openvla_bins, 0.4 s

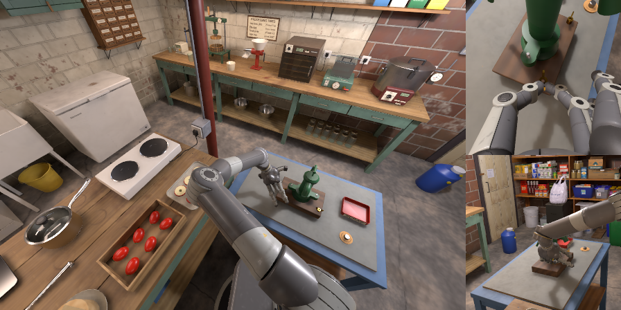R 280 192 989, 56 66 51, -16 68 -71, 0, tips 0 -10 175, 30 98 175, 0 11 178, -30 106 171. Base. Camera 1770, 0 -68 -74

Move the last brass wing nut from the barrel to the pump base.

124 146 142 128 128 128 1 128 128 128 128 126 129 128 128 128 128 128 128 128 128 128
